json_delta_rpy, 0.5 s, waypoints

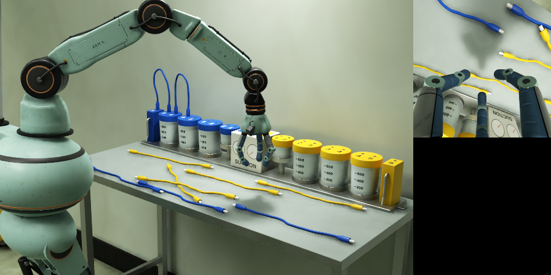R 412 -478 126, 1 -6 -100, 8 100 -6, 51, tips 0 -33 146, 29 17 147, -29 16 146. Base. Camera -973 -1488 676, 72 64 -27, 66 -75 0

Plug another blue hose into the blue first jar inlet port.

{"arm": {"position": {"x": -28.4, "y": -110.2, "z": -49.3}, "rotation": {"roll": 0.8, "pitch": 0.9, "yaw": 4.0}, "thumb": {"thumb_x": 0.0, "thumb_y": 0.3, "thumb_z": -0.3}, "index": {"index_x": -0.1, "index_y": 0.6, "index_z": -0.1}, "middle": {"middle_x": -0.5, "middle_y": 0.1, "middle_z": 0.6}}, "base": {"forward": 0.0, "left": -0.5, "turn_left": 0.0}}
